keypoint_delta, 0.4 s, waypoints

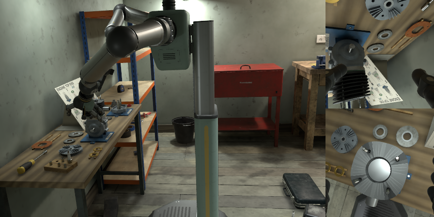R -381 317 1609, -42 89 -21, -24 11 97, 126, tips 0 -76 145, 23 74 146, 0 74 147, -23 72 147. L -410 393 1365, -38 71 59, -92 -28 -26, 85, tips 0 52 145, 23 -103 129, 0 -51 147, -23 -102 129. Base. Camera 596, -1 27 96, 100 5 0

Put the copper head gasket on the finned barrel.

R495483531426490538581521518t500501500i500500500m500500500r500501500 L501499501496499498504502500t500501500i500500500m500500500r500501500 B500500500
